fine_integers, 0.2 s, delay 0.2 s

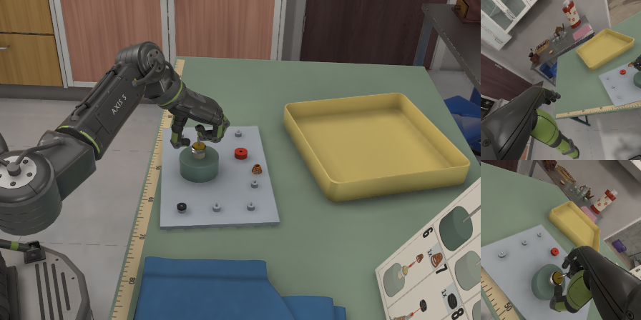R 505 -275 73, 1 0 -100, 100 2 1, 22, tips 16 21 106, 17 72 108, 6 44 73, -10 41 63, -21 39 58. L 426 36 320, 0 0 -100, -100 0 0, 96, tips 15 12 123, 21 -106 124, 4 -106 125, -13 -107 122, -28 -104 102. Base. Camera 241 -1106 674, 31 75 -59, 93 -36 4
50492,-27533,7341,22016,22381,116,2226,1624,2083,10635,1687,7248,10832,621,4371,7327,-965,4069,6345,-2119,3870,5822,42565,3604,32049,22222,-22197,-31,9600,1505,1197,12309,2109,-10565,12424,399,-10620,12530,-1253,-10688,12155,-2814,-10438,10221,0,0,0

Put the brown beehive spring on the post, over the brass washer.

54369,-28795,10686,22007,22391,111,2172,1652,2167,10660,1684,7254,10731,622,4382,7405,-972,3996,6529,-2088,3886,5918,42553,3615,32052,22219,-22190,-14,9600,1505,1197,12309,2109,-10566,12424,399,-10620,12530,-1253,-10688,12155,-2814,-10438,10221,-4,5,-1
